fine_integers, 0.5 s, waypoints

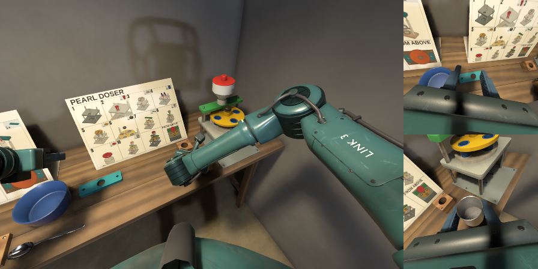R 521 -48 110, 74 -35 -58, -42 -91 1, 49. L 453 385 223, 71 4 -71, 5 -100 -1, 44. Base. Camera 113 -8 580, 74 -7 -67, -10 -99 0
52108,-4775,11042,25618,-5512,13186,4882,45292,38491,22309,-28789,-677,-11942,4448,0,0,0

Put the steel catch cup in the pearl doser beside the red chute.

53075,-9024,12377,28033,-770,13350,3811,45270,38463,22331,-28809,-651,-11923,4448,8,16,1
